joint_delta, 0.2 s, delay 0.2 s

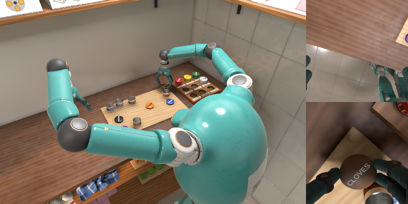R joints 89 60 -92 70 -77 74 0, 557 -330 63, 0 0 -100, -91 -42 0, 45, tips 0 -31 145, 12 30 146, -12 32 146. L joints 119 82 -97 86 -65 97 -63, 459 368 313, 0 0 -100, 0 -100 0, 126, tips 0 75 145, 12 -74 147, -12 -74 147. Torso joints 487. Base. Camera -243 616 938, 53 -55 -64, -73 -69 -1

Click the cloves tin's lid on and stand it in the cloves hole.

R554488509609492531640485t500522493i500481495m500481495 L499499500500500500500500 B500500500
